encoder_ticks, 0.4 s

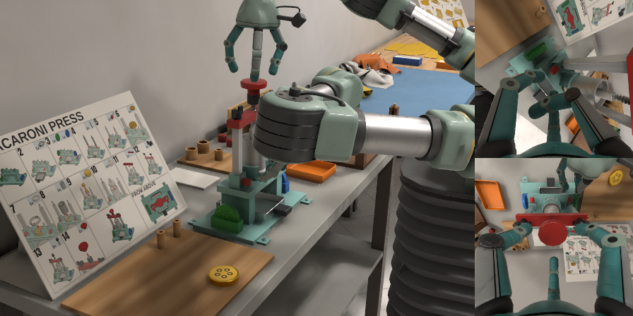R joints 119 -3 -89 50 -116 130 136, 546 44 334, 7 4 -100, 60 80 7, 76, tips 0 -47 147, 39 23 146, -40 23 146. L joints 100 38 -95 135 89 -104 -54, 496 121 151, 64 -8 -77, 76 -9 64, 36, tips 0 -29 102, 22 -12 147, -22 -12 147. Torso joints 277. Base. Camera 102 1189 620, 36 -86 -37, -92 -39 0
3401,2018,1032,2621,730,3526,3596,76,0,-47,147,39,23,146,-40,23,146,3187,2480,972,3584,3064,863,1428,36,0,-29,102,22,-12,147,-22,-12,147,277,0,0,2048

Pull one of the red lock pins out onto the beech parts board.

3401,2018,1032,2620,730,3527,3596,78,0,-47,147,41,23,146,-41,24,146,3150,2470,972,3532,3020,883,1381,36,0,-29,102,21,-12,147,-21,-12,147,277,0,0,2048
